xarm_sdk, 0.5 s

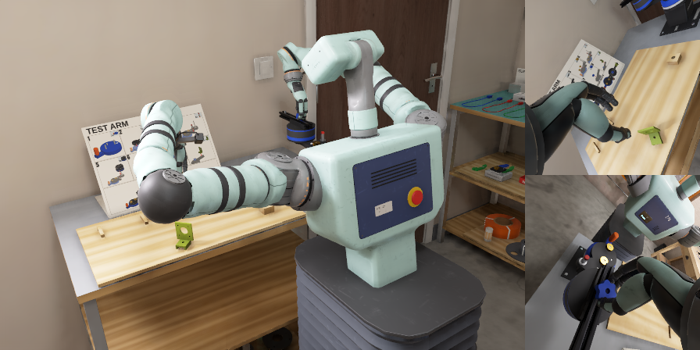R 568 -161 231, 18 -6 -98, -94 29 -19, 23, tips 13 21 104, 18 57 105, 3 56 105. L 339 363 231, 0 0 -100, -91 43 0, 42, tips 13 -12 105, 20 -66 105, 5 -67 105. Base. Camera -697 696 692, 80 -44 -41, -50 -86 -5
right.set_servo_cartesian([568.5, -161.4, 231.2, -168.9, -0.2, -107.2])
right.set_gripper_position(243)
right.move_thumb(13.2, 20.7, 104.1)
right.move_index(17.9, 57.2, 105.0)
right.move_middle(3.3, 55.5, 104.6)
left.set_servo_cartesian([338.9, 363.3, 231.0, -179.8, 0.1, -115.2])
left.set_gripper_position(444)
left.move_thumb(12.6, -11.7, 104.9)
left.move_index(20.2, -66.3, 105.4)
left.move_middle(5.4, -66.6, 105.4)
base.move(0.0, 0.0, 0.0)

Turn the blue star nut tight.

right.set_servo_cartesian([568.9, -162.1, 230.8, -169.1, 0.0, -171.0])
right.set_gripper_position(108)
right.move_thumb(16.0, 26.4, 103.2)
right.move_index(17.1, 52.4, 104.0)
right.move_middle(3.4, 56.5, 104.7)
left.set_servo_cartesian([338.5, 363.0, 231.1, -179.8, 0.1, -115.2])
left.set_gripper_position(449)
left.move_thumb(12.2, -11.5, 104.9)
left.move_index(20.2, -66.9, 105.4)
left.move_middle(5.4, -67.1, 105.3)
base.move(-0.1, 0.0, 0.0)
